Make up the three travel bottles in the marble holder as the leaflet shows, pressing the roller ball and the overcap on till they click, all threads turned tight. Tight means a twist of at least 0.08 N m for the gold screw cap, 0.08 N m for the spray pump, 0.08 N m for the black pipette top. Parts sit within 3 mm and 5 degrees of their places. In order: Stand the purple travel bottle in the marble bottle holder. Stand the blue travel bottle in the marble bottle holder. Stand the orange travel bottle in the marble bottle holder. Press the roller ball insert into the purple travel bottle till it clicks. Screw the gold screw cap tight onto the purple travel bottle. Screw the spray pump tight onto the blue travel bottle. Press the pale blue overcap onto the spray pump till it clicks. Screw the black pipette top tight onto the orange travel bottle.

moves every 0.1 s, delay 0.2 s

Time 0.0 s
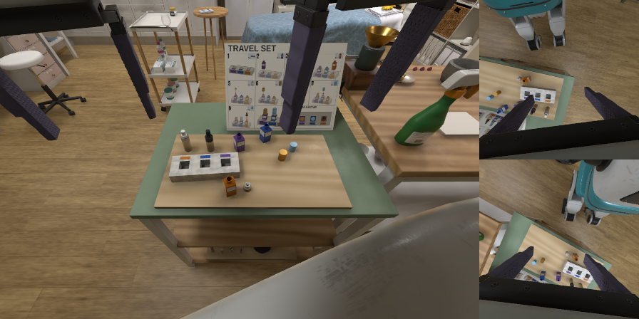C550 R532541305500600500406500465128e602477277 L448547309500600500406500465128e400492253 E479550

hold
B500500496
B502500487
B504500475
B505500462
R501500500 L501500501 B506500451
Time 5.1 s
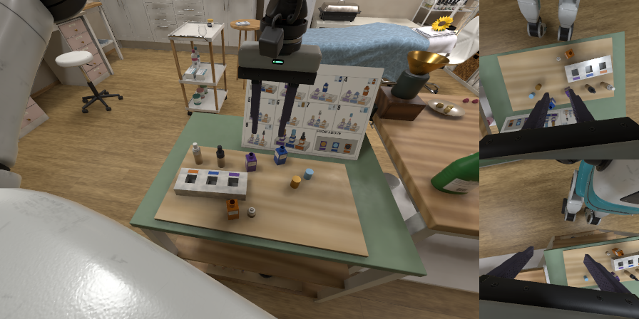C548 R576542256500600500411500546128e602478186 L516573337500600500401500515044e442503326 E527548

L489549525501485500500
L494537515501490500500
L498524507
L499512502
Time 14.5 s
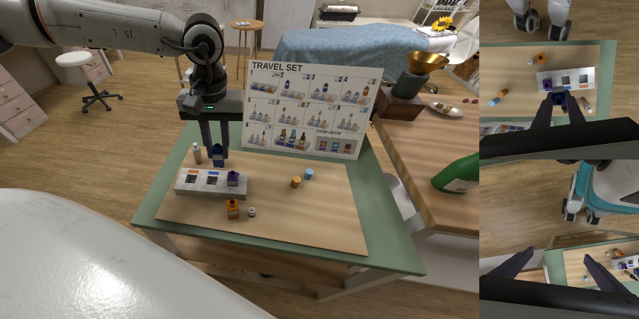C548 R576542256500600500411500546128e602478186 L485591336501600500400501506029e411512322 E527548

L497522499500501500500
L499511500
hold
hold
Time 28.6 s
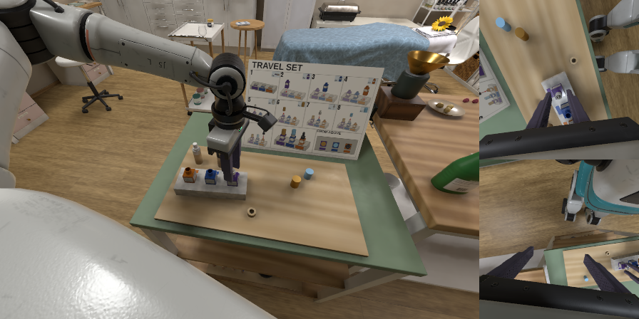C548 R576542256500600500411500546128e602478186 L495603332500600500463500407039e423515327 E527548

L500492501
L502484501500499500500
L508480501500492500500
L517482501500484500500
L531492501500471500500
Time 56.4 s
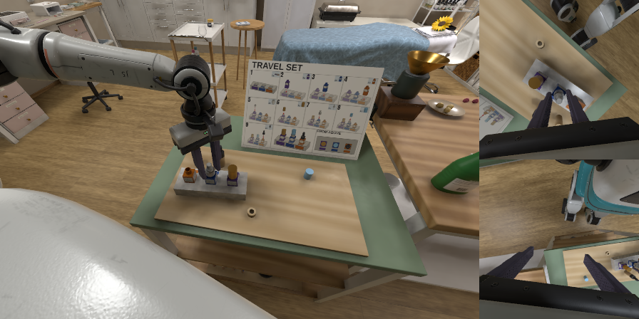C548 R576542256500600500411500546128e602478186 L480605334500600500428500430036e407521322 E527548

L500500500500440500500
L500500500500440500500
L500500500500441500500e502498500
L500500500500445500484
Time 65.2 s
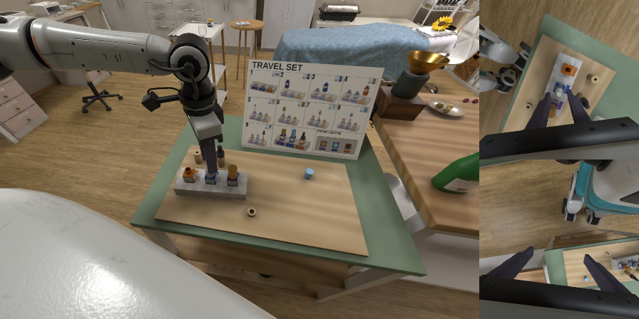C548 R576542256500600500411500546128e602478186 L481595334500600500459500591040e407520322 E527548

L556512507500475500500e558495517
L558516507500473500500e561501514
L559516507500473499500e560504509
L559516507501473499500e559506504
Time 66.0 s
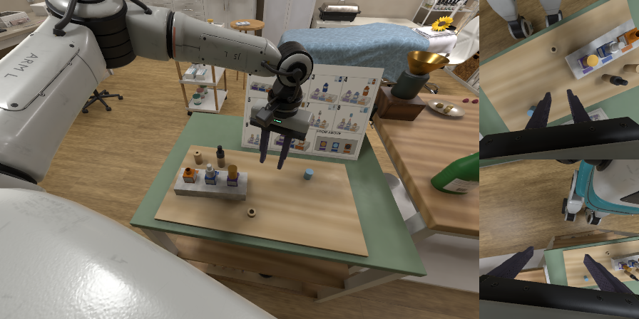C548 R576542256501600500411500546128e602478186 L526602339499600500409499541040e454518330 E527548

L550515506501477499500
L535513505501484499500
L520511504501491499500
L509507503501496499500
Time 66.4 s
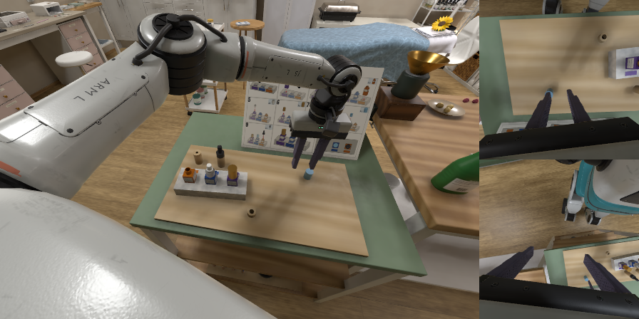C548 R576542256501600500411500546128e602478186 L550608341499600499400499503040e480526323 E527548

hold
hold
hold
hold
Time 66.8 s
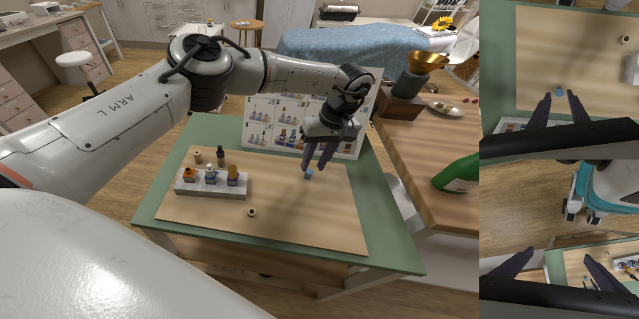C548 R576542256500600500411500546128e602478186 L556611342500600500400500494040e486530320 E527548

hold
L500508500
L500516500
L499519500
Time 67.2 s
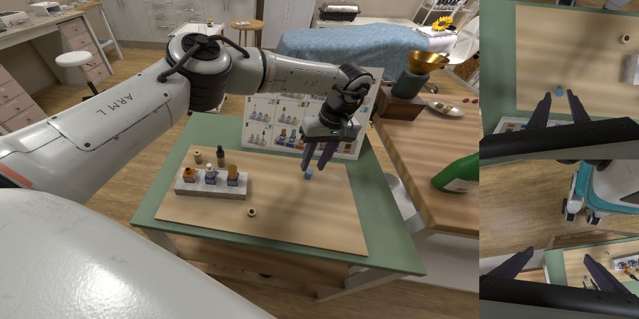C548 R576542256500600500411500546128e602478186 L556612342500600500400500495040e486529320 E527548

L499517501500500500460
L500512500
L500506500
hold
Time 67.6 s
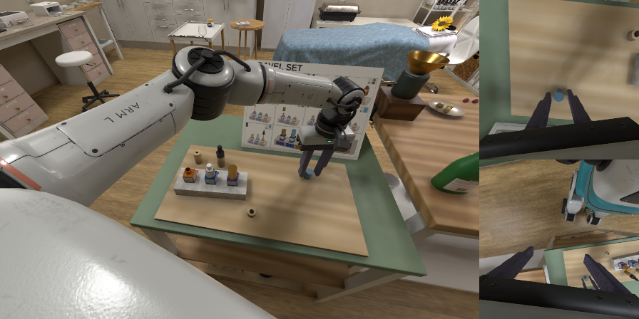C548 R576542256500600500411500546128e602478186 L556619342500600500400500495040e486534320 E527548

hold
hold
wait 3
L497492499500498500500
L492483499500496500500
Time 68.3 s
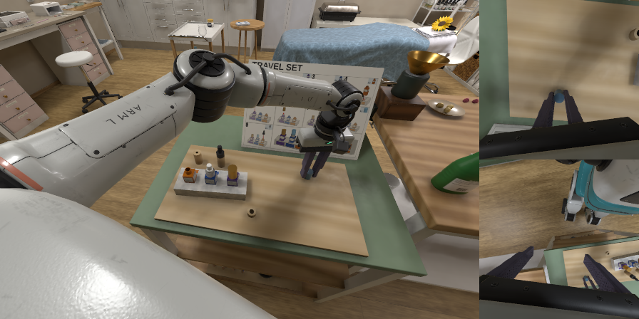C548 R576542256500600500411500546128e602478186 L556620342500600500400500495023e486535320 E527548

L476476497500489500500
L458473495500480500500
L446473494499475500500e444465517
L441475493499473500500
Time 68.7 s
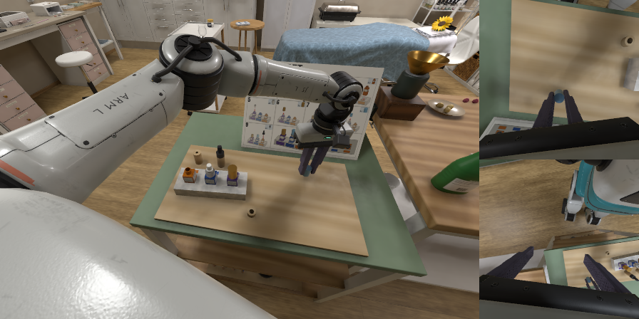C548 R576542256500600500411500546128e602478186 L551614342500600501401500486023e480529324 E527548

L440476492499472501500
L440476492499471501500
L439476493499471501500
L439476493499471501500
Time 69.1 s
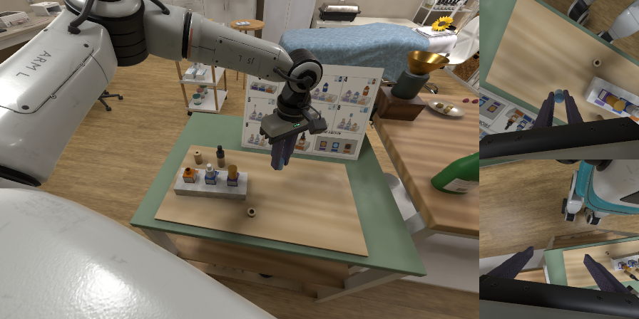C548 R576542256500600500411500546128e602478186 L523601339501600501417501445023e447512329 E527548

L439476492499472501500e441486485
L440478493499472501500e443490481
L445484493499474501500e448498481
L453493494499478501500e458505483
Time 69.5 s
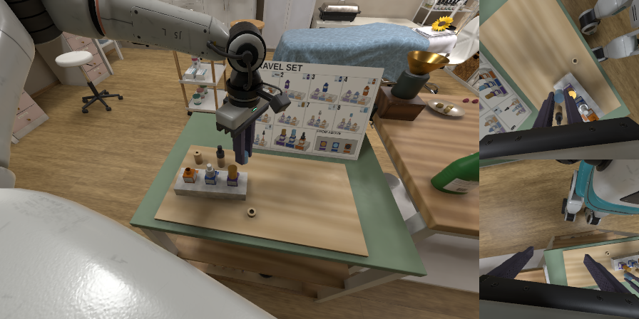C548 R576542256500600500411500546128e602478186 L500592336501600501443501418023e427507325 E527548

L470505497499486501500
L486512499499493501500
L495509500
L499504500
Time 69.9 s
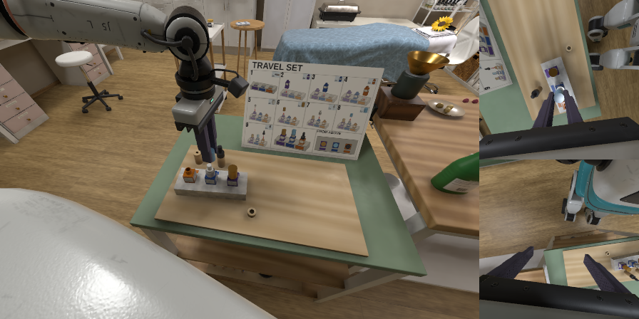C548 R576542256500600500411500546128e602478186 L481589334501600500471500404023e408509319 E527548

hold
L500500500
L500501500
L500507500
L500514500
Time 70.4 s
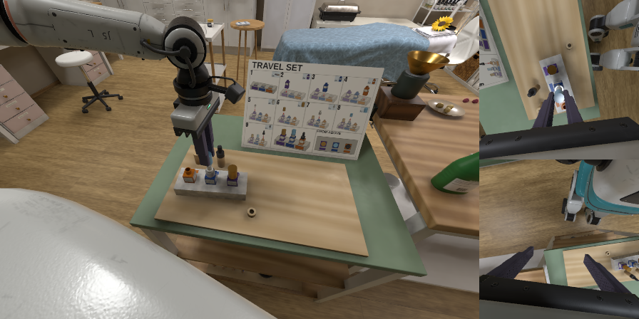C548 R576542256500600500411500546128e602478186 L480591334500600500474500404023e407510319 E527548

L500518500
L501518499e501513505
L501516500e499512504
L500513500e501508503
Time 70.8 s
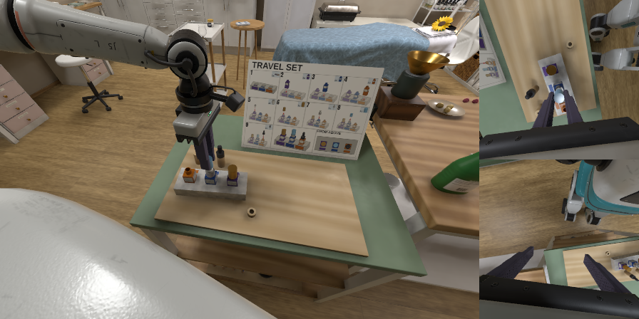C548 R576542256500600500411500546128e602478186 L480596334500600499474499404023e408512320 E527548

L499512500
L499516500
L499516500
hold
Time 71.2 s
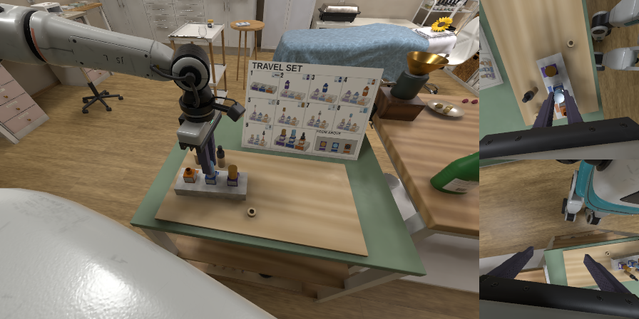C548 R576542257500600500411500546128e602478186 L480600334500600500473500404023e408515321 E527548

hold
hold
L499506500
L499501500500500501517
L499500500
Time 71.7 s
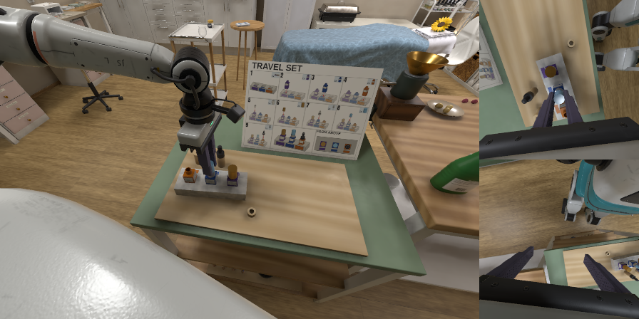C548 R576542256500600500411500546128e602478186 L480601334500600500473500404023e408516322 E527548

L499500500500500500500
hold
hold
hold
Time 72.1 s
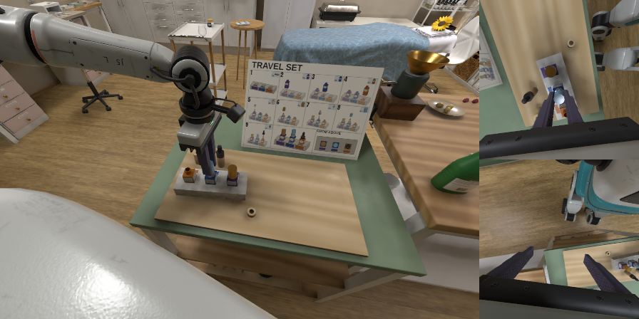C548 R576542256500600500411500546128e602478186 L480601334500600500473500404023e408516321 E527548

L500500500
hold
hold
L500493500
L500485500500499500500
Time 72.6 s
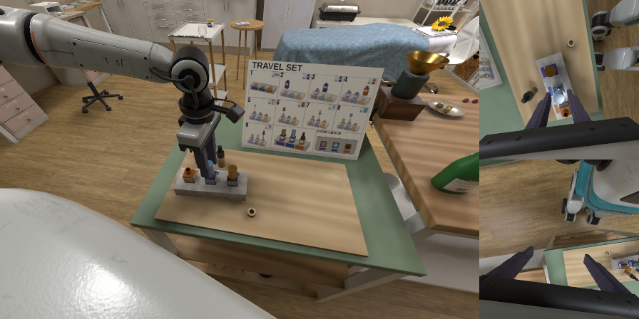C548 R576542256500600500411500546128e602478186 L480601334500600500473500404040e408516321 E527548

L501481502500496500500
L501482505500490500500
L503487513500476500500e506491500
L505493519500462500500e510491502
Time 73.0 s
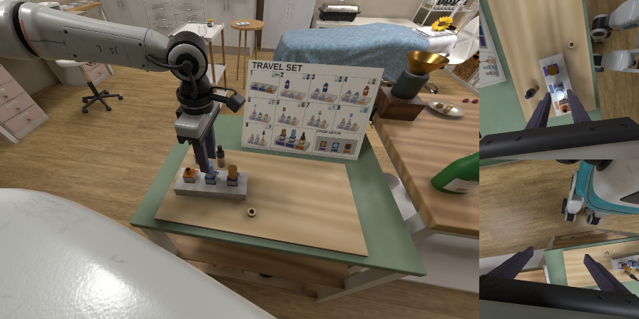C548 R576542256500600500411500546128e602478186 L480595334500600500478500402040e407514320 E527548

L506496522500456500500e512494504
L505499522500455500500e512495504
L505501522500455500500
L505501522500454500500
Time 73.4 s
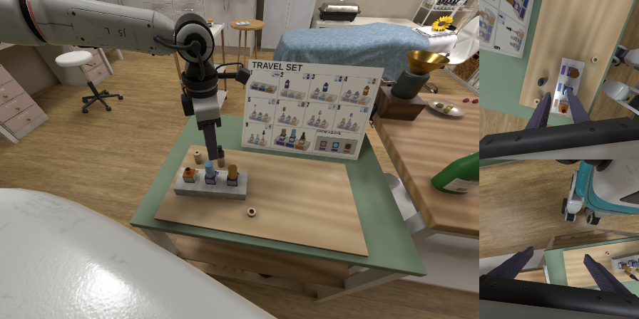C548 R576542256500600500411500546128e602478186 L482591342500600500534500406040e411511321 E527548

L505503522500454500500
L505505521501457500500e512505507
L504508516501468500500e508507506
L502510510500480500500
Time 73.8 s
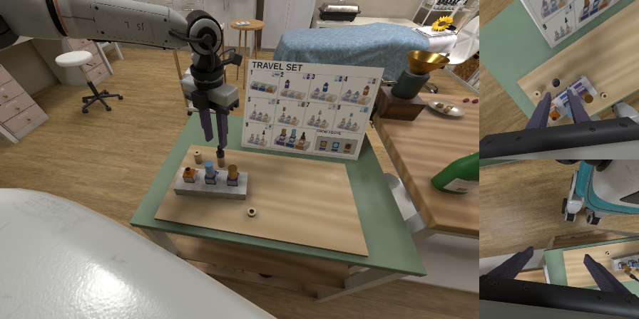C548 R576542256500600500411500546128e602478186 L484592352500600499586500449040e416510323 E527548

L501506505500490500500
hold
hold
L500508499
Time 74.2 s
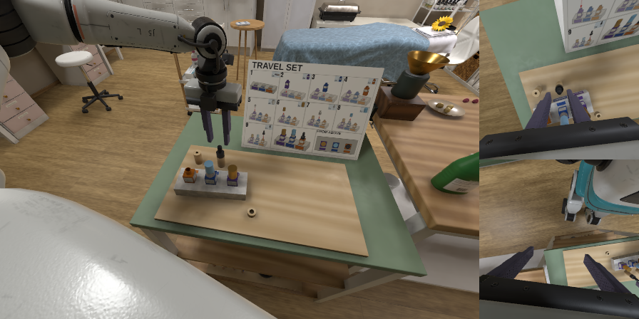C548 R576542256500600500411500546128e602478186 L485595356500600499597500474040e419512325 E527548

L500516499
L500523500
L500526500
L500524499
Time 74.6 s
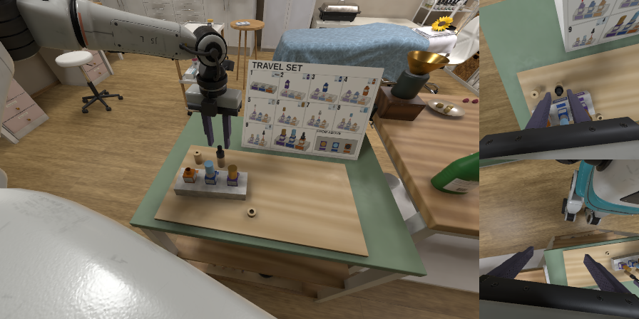C548 R576542256500600500411500546128e602478186 L485600356500600500596500474040e419513325 E527548

L500518499501500500460
L500510500
L500505500
hold
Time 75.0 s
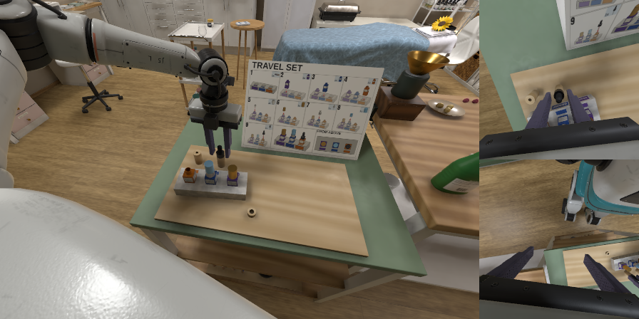C548 R576542256500600500411500546128e602478186 L485609355500600500596500474040e420517327 E527548

hold
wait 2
L500493500
L500484500
L500473500
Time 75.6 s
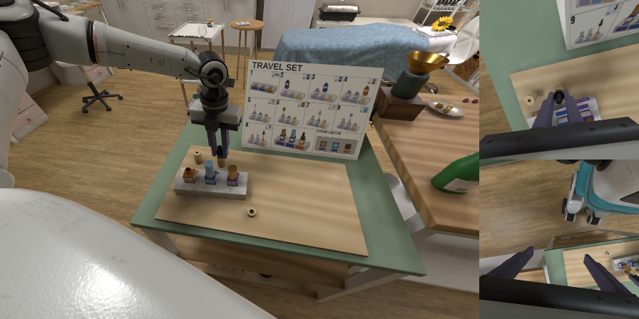C548 R576542256500600500411500546128e602478186 L485610355500600500596500474025e420518327 E527548

L499468499499498500500
L495471495499487500500e493486493
L490478490500474500500
L485483485500463500500e480496490
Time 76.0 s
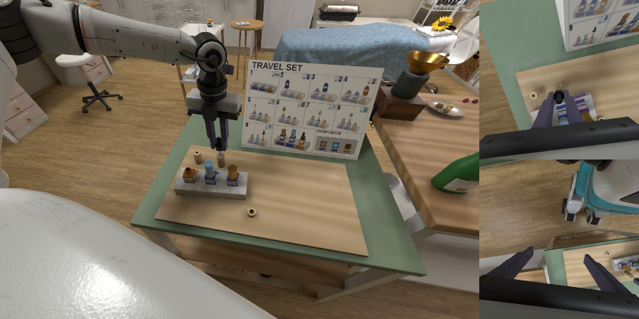C548 R576542256500600500411500546128e602478186 L485600355500600500597500475025e419514325 E527548

L481486482500456501500e476503490
L480488481499453501500e477503489
L481489481499452500500e478500487
L481490481499452500500
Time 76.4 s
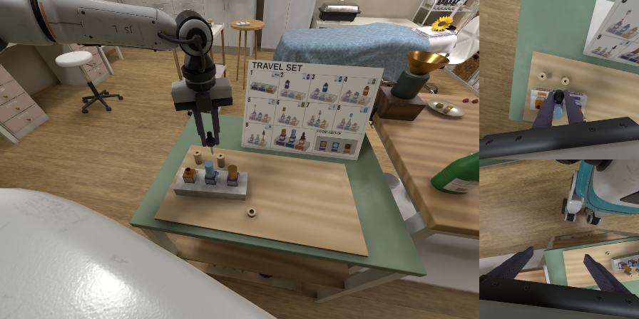C548 R576542256500600500411500546128e602478186 L479591349500600500597500526025e410512321 E527548

L480490481500453501500e477507487
L480494481499453501500
L482498482499455500500
L487505487499467500500
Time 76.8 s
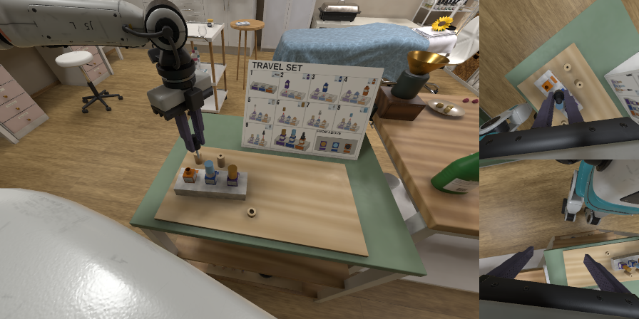C548 R576542256500600500411500546128e602478186 L470587341500600500555499583025e400513315 E527548

L492509493500481501500
L497507497500491501500
hold
hold
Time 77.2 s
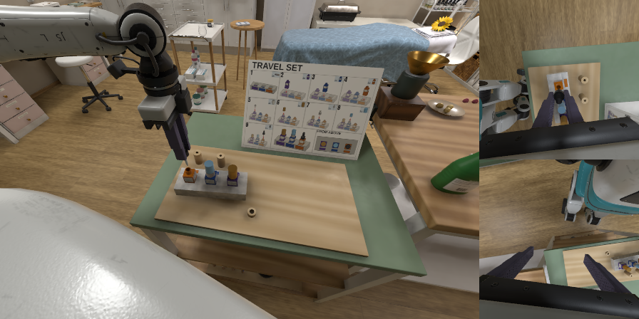C548 R576542256500600500411500546128e602478186 L464588335500600500508500600025e393517311 E527548

L500506500
L500513500500499500500
L500522500500496500500
L500528500500495500500
